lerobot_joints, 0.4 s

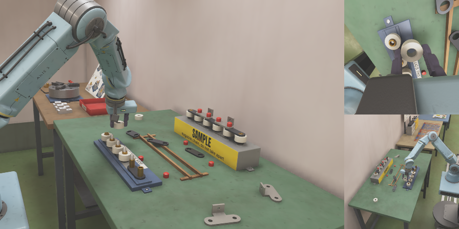R joints 9 39 46 106 -35 42 -47, 517 250 91, 4 28 -96, 99 -13 0, 39. Torso joints 530. Base. Camera 133 -800 454, 50 82 -28, 86 -50 5
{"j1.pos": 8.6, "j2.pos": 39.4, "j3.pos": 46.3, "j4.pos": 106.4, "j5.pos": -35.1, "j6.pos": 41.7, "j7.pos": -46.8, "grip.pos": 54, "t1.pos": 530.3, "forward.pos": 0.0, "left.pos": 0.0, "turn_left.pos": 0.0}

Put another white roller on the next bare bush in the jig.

{"j1.pos": 26.4, "j2.pos": 35.4, "j3.pos": 53.5, "j4.pos": 115.1, "j5.pos": -33.4, "j6.pos": 42.8, "j7.pos": -59.6, "grip.pos": 0, "t1.pos": 530.4, "forward.pos": 0.0, "left.pos": 0.1, "turn_left.pos": 0.0}
